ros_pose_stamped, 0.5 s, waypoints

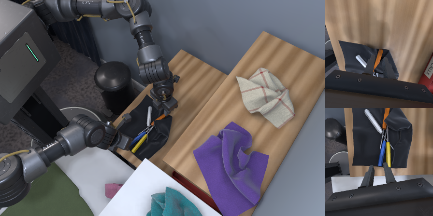R 539 -10 871, 5 33 -94, 100 -3 4, 27. L 613 182 853, -1 0 -100, 93 -37 -1, 22. Base. Camera 858 -269 1842, -23 41 -88, 90 44 -3
right_pose: {position: {x: 0.5387, y: -0.0099, z: 0.8709}, orientation: {x: -0.703, y: -0.690, z: -0.135, w: 0.104}}
right_gripper: {position: 0.0271}
left_pose: {position: {x: 0.6128, y: 0.1822, z: 0.8533}, orientation: {x: -0.828, y: -0.560, z: 0.003, w: 0.001}}
left_gripper: {position: 0.0224}
base: {forward: 0.0000, left: 0.0000, turn_left: 0.000}

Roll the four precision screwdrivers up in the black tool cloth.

right_pose: {position: {x: 0.5387, y: -0.0103, z: 0.8708}, orientation: {x: -0.703, y: -0.690, z: -0.135, w: 0.105}}
left_pose: {position: {x: 0.6170, y: 0.1825, z: 0.8179}, orientation: {x: -0.837, y: -0.547, z: 0.001, w: -0.001}}
base: {forward: -0.0001, left: 0.0000, turn_left: 0.000}
